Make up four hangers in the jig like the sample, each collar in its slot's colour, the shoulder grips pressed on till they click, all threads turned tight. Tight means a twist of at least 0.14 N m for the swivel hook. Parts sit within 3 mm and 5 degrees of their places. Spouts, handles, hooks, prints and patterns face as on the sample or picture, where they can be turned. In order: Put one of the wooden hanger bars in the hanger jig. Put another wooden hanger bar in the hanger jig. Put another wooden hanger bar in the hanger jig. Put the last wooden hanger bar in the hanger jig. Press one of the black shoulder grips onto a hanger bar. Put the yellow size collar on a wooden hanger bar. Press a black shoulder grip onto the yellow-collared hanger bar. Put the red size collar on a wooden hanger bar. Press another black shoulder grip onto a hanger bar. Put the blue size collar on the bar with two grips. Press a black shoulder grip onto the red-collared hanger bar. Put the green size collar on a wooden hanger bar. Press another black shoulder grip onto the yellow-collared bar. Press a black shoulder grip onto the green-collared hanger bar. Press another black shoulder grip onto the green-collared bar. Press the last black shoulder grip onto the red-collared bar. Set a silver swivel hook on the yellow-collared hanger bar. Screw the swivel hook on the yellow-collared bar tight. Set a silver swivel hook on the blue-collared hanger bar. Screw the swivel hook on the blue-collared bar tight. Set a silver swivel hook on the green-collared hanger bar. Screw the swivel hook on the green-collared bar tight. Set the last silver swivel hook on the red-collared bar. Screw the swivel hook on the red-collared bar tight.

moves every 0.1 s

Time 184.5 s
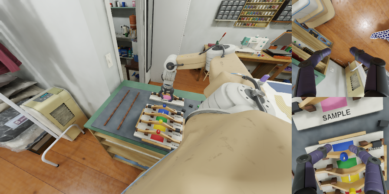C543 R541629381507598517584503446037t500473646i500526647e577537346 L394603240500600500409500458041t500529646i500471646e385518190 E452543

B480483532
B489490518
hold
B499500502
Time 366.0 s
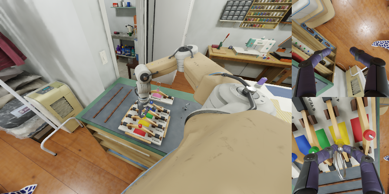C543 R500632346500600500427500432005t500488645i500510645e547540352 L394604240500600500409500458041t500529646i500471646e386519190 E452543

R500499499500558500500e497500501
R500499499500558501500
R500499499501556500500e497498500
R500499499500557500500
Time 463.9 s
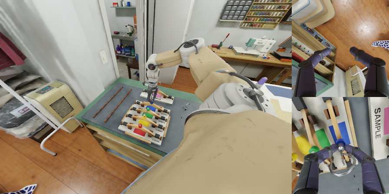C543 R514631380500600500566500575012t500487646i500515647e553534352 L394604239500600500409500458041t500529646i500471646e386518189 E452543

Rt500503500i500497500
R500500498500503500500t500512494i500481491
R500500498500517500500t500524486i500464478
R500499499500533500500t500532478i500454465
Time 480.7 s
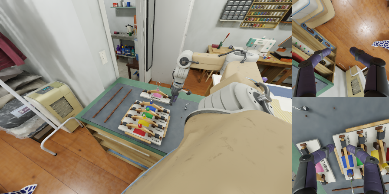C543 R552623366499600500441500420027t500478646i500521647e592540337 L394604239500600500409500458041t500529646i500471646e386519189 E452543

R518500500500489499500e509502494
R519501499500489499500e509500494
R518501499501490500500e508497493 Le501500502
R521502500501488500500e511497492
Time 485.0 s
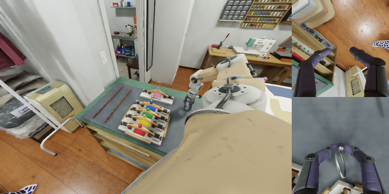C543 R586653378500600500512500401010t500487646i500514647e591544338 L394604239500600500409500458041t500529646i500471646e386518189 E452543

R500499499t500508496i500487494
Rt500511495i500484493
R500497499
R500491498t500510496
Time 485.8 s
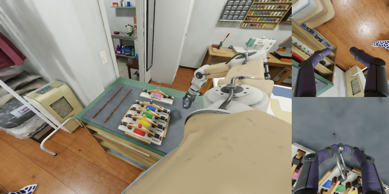C543 R578642376487599505514506401008t500488645i500512646e598539332 L394604239500600500409500458041t500529646i500471646e386518189 E452543

R453466489502494513500
R448471489500493510500
R446473489499493507500
R444474488498492505500
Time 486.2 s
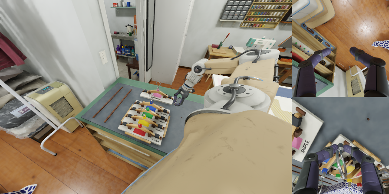C543 R556630373474597503523509403008t500488645i500512646e601536329 L394604240500600499409500458041t500529646i500471646e386518190 E452543

R445476488497492502500
R444478488496493500500
R442480488496493498500
R441482487497492496500
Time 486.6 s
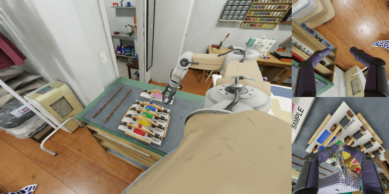C543 R532622368475597496533504406008t500488645i500512646e592539337 L394604240500600500409500458041t500529646i500471646e386518189 E452543

R441484487499492493500e449507532
R442490487501493489500e436500532
R445495488503493486500e426492529
R462503491505496486500e436491519
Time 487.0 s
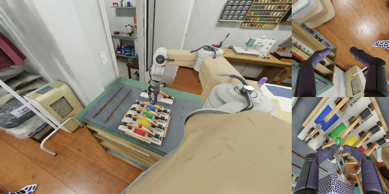C543 R510619363492600496543500410008t500488645i500512646e569540349 L394604239500600499409500458041t500529646i500471646e386518189 E452543

R478507494505498488500e451493509
R493506496503499494500e475497503
hold
R501499499501500500500
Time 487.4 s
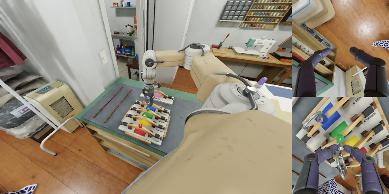C543 R507622363500600500544500410008t500488645i500512646e557538352 L394604239500600500409500458041t500529646i500471646e387518189 E452543

hold
hold
R499503498498501500500
R499508499497501499500
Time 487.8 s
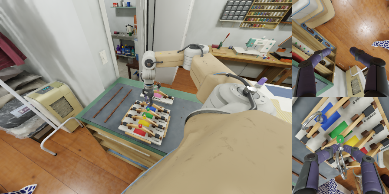C543 R507623363500600498543498410008t500488645i500512646e556538352 L394604239500600500409500458041t500529646i500471646e387518189 E452543

R499513499497500499500e489500501
R499516499e490499502
R500514498e493499501
R501510498e495501501
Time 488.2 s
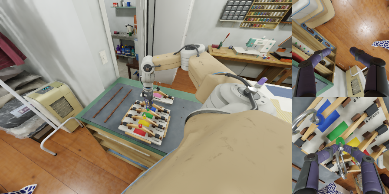C543 R507630363501600496543496410008t500488645i500512646e553539352 L394604239500600500409500458041t500529646i500471646e387518189 E452543

R501506499
R500505499
hold
hold
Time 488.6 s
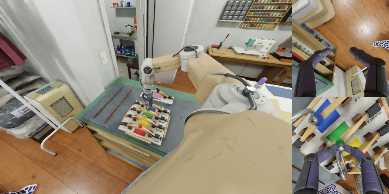C543 R507632363501600496543496410007t500488645i500512646e553540352 L394604239500600500409500458041t500529646i500471646e386518190 E452543

R500500498500517500500t500512495i500480491
R500500498500534500500t500522488i500467480
R501499499500546500500t500530481i500457468
R501499499500552500500i500456468
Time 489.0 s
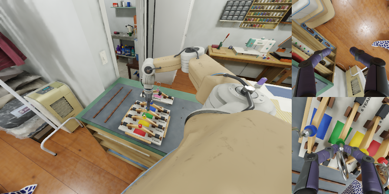C543 R507632363499600496496496400006t500490644i500512645e554541352 L394604239500600500409500458041t500529646i500471646e386518190 E452543

R501499498500555500500
R501499498500557500500e501497501
R500499498500556500500
R500499498500555500500
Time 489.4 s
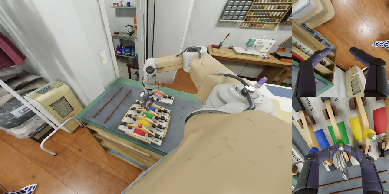C543 R507632363497600498426497433006t500490644i500512645e556541352 L394604239500600500409500458041t500529646i500471646e386518190 E452543

R500499498500554500500
R500499499500555500500
R500499498500555500500
R499499498500556500500e498502500
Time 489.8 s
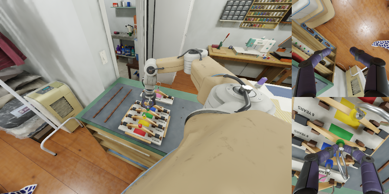C543 R507632363497600501400497505006t500490644i500512645e557543352 L394604240500600500409500458041t500529646i500471646e386518190 E452543

R499499498500555500500
R499499498500555500500e494497501
R499499498500556500500
R499499499500555500500
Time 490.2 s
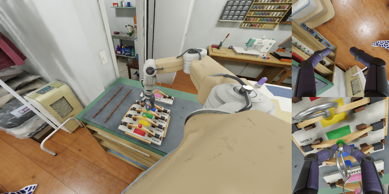C543 R507632363498600502433497574006t500490644i500512645e557542352 L394604240500600500409500458041t500529646i500471646e386518190 E452543

R499499499500549500500
R499499499500543500500
R499499498500526500500
hold
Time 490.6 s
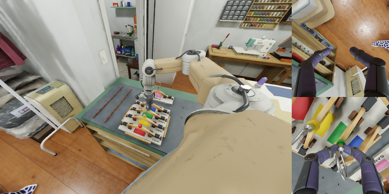C543 R507632363500600503477497597006t500490644i500512645e556544352 L394604240500600500409500458041t500529646i500471646e386518190 E452543

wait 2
R499498499t500516492i500475487
R499497499t500499500i500499500
R499496499t500498500i500502500
R499496498500497500500t500497500i500504500
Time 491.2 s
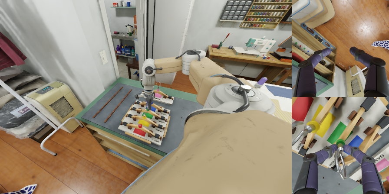C543 R507631363500600503476497597011t500486645i500514646e556544352 L394604239500600500409500458041t500529646i500471646e386518189 E452543

R500497498500483500500e497495501
R500498498500466500500
R501498498500453500500e498490501
R501498499500446500500t500499500i500501500
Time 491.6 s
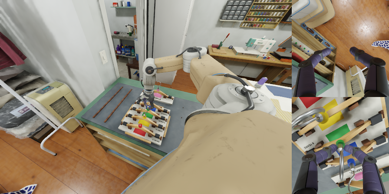C543 R507631363499600502432497573014t500485645i500516646e556541352 L394604239500600500409500458041t500529646i500471646e387518189 E452543

R501498499500443501500t500498500i500502500
R501499499500443501500
R501498499500442500500t500498501i500501501e497495500
R500498499500443500500t500498501i500501501
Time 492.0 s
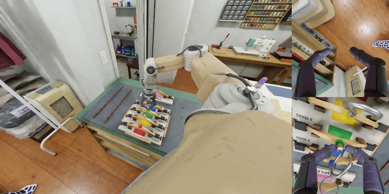C543 R507631363497600500400497500019t500482646i500518646e557539352 L394604239500600500409500458041t500529646i500471646e386518189 E452543

R500498499500443500500
R500499498500442500500
R500498498500442501500e493494500
R501498499500442501500
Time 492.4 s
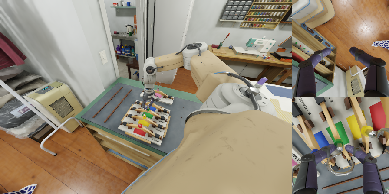C543 R507631363497600497431496427020t500482646i500518647e555537352 L394604239500600500409500458041t500529646i500471646e387518189 E452543

R501498499501443500500
R500499498501442500500
R500498498500443500500
R500498499500442500500
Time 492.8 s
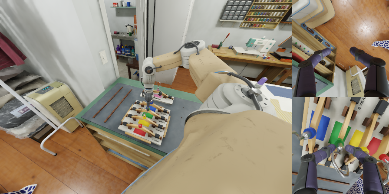C543 R507631363500600496507496400020t500482646i500518647e553536352 L394604239500600500409500458041t500529646i500471646e387518189 E452543

R500498499500443500500
R500499498500443500500
R500499498500443501500e491491500
R501498498500443501500
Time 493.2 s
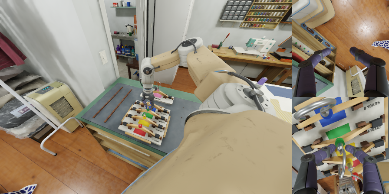C543 R507631363502600497577496436020t500482646i500518647e550534352 L394604239500600500409500458041t500529646i500471646e387518189 E452543

R500498499500442500500e493497500
R500498498500443500500e495505500
R500498498500449500500
R501498498500456501500
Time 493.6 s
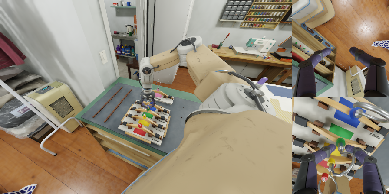C543 R507630363504600499600496508020t500482646i500518647e549532352 L394603239500600500409500458041t500529646i500471646e387518189 E452543

R501499499500473501500
R501499499500490500500
hold
hold
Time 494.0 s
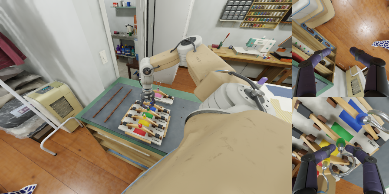C543 R507630363504600499597497524020t500482646i500518647e549532352 L394603239500600500409500458041t500529646i500471646e387518189 E452543

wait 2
R501498498
hold
R501498498
hold
R501498499
hold
R501499499501499501500t500505500i500495500
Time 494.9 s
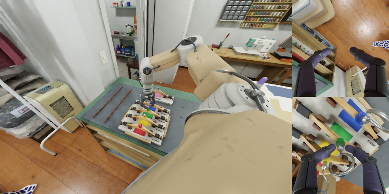C543 R507630363504600499597497523020t500482646i500518647e549532352 L394603239500600500409500458041t500529646i500471646e387518189 E452543

R500499499501498503500
R500499500501498504500t500505500i500495500
Rt500505500i500495500e504507500
R501499499t500505500i500499500
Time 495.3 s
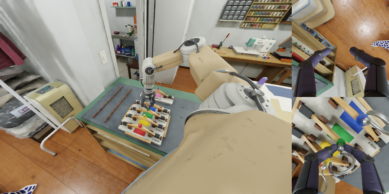C543 R507630363500600500597500525010t500487646i500514647e552533352 L394603239500600500409500458041t500529646i500471646e387518189 E452543

Rt500511495i500481492
R501500499500508500500t500522487i500464478
R501500499500524500500t500531479i500454465
R500499498500540500500
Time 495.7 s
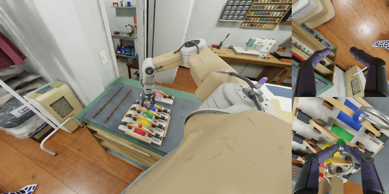C543 R507631363500600500600500504006t500490645i500512646e553534352 L394603239500600500409500458041t500529646i500471646e387518189 E452543

R500498498500550500500
R500498498500554500500e498502501
R501498499500556500500
R500498499500557501500
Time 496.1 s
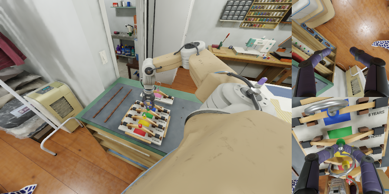C543 R507631363500600500574500433006t500490645i500512646e553536352 L394604239500600500409500458041t500529646i500471646e387518189 E452543

R501499499500557500500
R500498499500556500500e498503501
R500498499500557500500
R500498499501556500500
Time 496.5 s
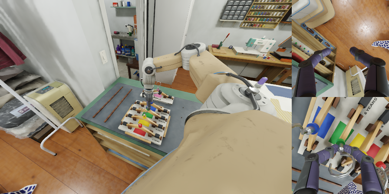C543 R507631363500600500503500400006t500490645i500512646e554538352 L394603239500600500409500458041t500529646i500471646e387518189 E452543

R501498498501556500500
R501498498500556500500
R501498499500556500500e498503500
R501499499500556500500
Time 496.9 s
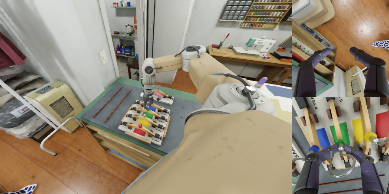C543 R507631363500600500431500428006t500490645i500512646e555540352 L394603239500600500409500458041t500529646i500471646e387518189 E452543

R500498498501556500500
R501498498500556500500e497502501
R501498498500557500500
R500498499500557500500e497500500
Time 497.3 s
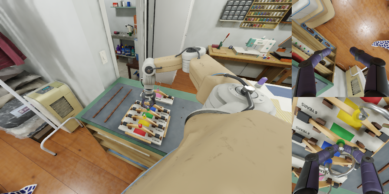C543 R507631363500600500400500500006t500490645i500512646e555541352 L394604239500600500409500458041t500529646i500471646e387518189 E452543

R500499498500557500500e497498500
R500498498501555500500
R500498498501555500500
R500498498500553500500e497501500
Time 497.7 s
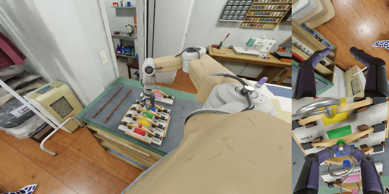C543 R507631363500600501429500571006t500490645i500512646e555541352 L394603239500600500409500458041t500529646i500471646e387518189 E452543

R500498499500548501500
R500498498500535500500
R500499498500518500500
hold
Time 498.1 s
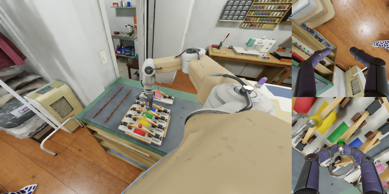C543 R507632363500600500463500593006t500490645i500512646e555542352 L394604239500600500409500458041t500529646i500471646e386518189 E452543

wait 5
R499498499
hold
hold
hold
Rt500516492i500474487
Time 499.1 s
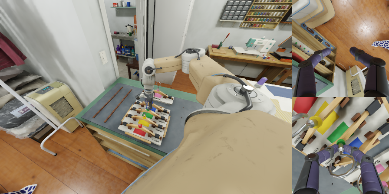C543 R507632363500600500463500593006t500490645i500512646e555542352 L394604239500600500409500458041t500529646i500471646e386518189 E452543

R499497498t500501500i500499500
Rt500498500i500502500
Rt500497500i500504500
Rt500496499i500505499
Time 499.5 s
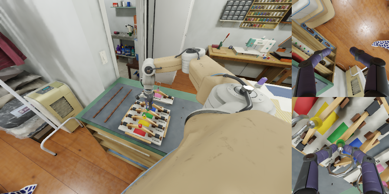C543 R507631363500600500463500593013t500485646i500515646e555542352 L394604239500600500409500458041t500529646i500471646e386518189 E452543

Rt500495500i500504500
hold
hold
hold
R501498499
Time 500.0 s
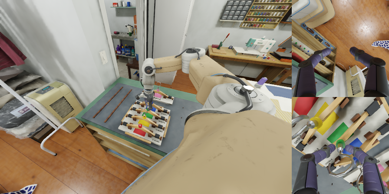C543 R507631363500600500463500593020t500481646i500518646e555542352 L394604239500600500409500458041t500529646i500471646e387518189 E452543

R501498499500491500500
R501498499500475500500
R500498498500459500500
R500498498500449500500
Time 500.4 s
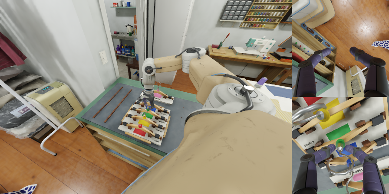C543 R507631363500600500429500571020t500481646i500518646e555542352 L394604239500600500409500458041t500529646i500471646e387518189 E452543

R500498498500444500500e495494501
R501499498500442500500
R501498499501443500500
R500498499501442500500
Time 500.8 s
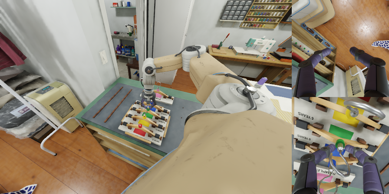C543 R507631363500600500400500497020t500481646i500518646e555540352 L394604239500600500409500458041t500529646i500471646e387518189 E452543

R500498499500442500500
R501499498500442499500e494494500
R501499499500443500500
R500498498500443500500
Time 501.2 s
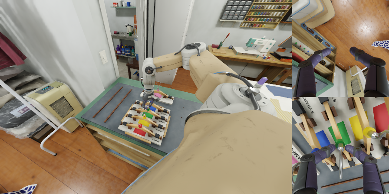C543 R507631363500600500435500424020t500481646i500518646e554537352 L394603239500600500409500458041t500529646i500471646e387518189 E452543

R500498498501443500500
R500498498501443500500e495495500
R500498499500442500500
R500498499500442500500
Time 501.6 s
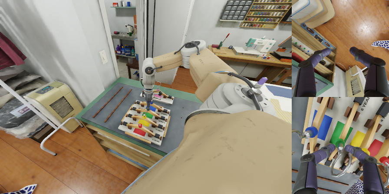C543 R507631363500600500510500401020t500481646i500518646e553535352 L394603239500600500409500458041t500529646i500471646e387518189 E452543

R500498498500443500500e494493500
R501499498501443500500
R500498499501442500500
R501499499500443500500
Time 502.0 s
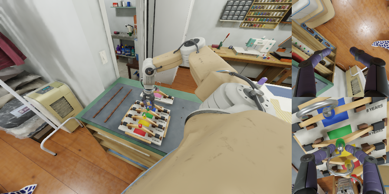C543 R507631363500600500580500440020t500481646i500518646e553533352 L394604239500600500409500458041t500529646i500471646e387518189 E452543

R500498499500443500500e496501500
R501498498501443500500
R501498498501445500500e498503500
R500498499500451500500
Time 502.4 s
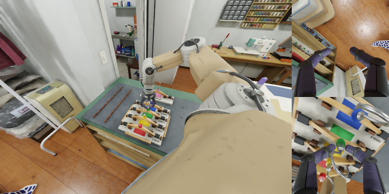C543 R507631363500600500599500514020t500481646i500518646e553533352 L394604239500600500409500458041t500529646i500471646e387518189 E452543

R500499499500465500500
R500498498500482500500
hold
hold
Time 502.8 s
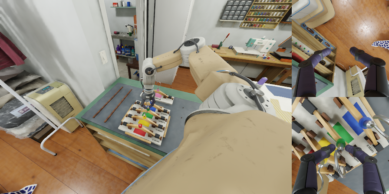C543 R507631363500600500593500537020t500481646i500518646e552533352 L394604239500600500409500458041t500529646i500471646e387518189 E452543

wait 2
R500499499500499500500t500504500i500496500
R500499499500498500500
R501500499t500504500i500496500
Rt500504500i500496500
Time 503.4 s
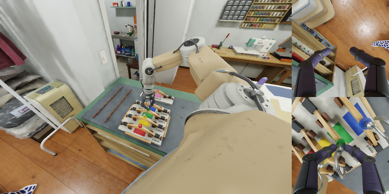C543 R507631363500600500592500539013t500485646i500514646e552533352 L394604239500600500409500458041t500529646i500471646e387518189 E452543

Rt500504500i500496500
R500499498t500499500i500498500
Rt500511495i500482492
R500499499500502500500t500524487i500466479
